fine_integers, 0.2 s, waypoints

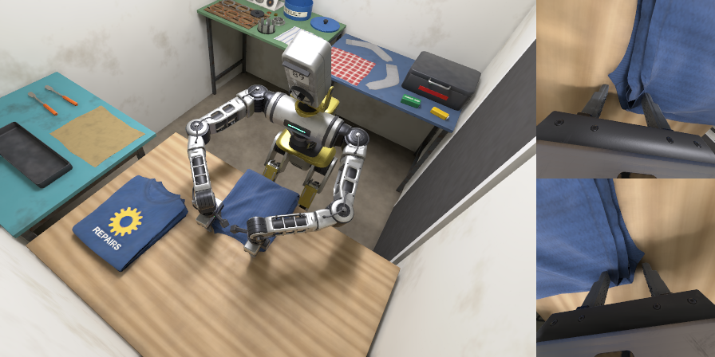R 516 -119 798, -13 0 -99, 99 4 -13, 58. L 510 84 797, -12 0 -99, -99 -3 12, 58. Base. Camera 915 274 1841, -55 -25 -80, -51 86 8
51639,-11933,79809,-21141,-21985,1403,5757,50962,8417,79683,21878,-21241,-1323,5848,0,0,0

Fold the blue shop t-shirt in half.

51666,-11930,79706,-20988,-21829,1675,5057,50847,8488,79582,21910,-21089,-1379,5148,17,-1,0
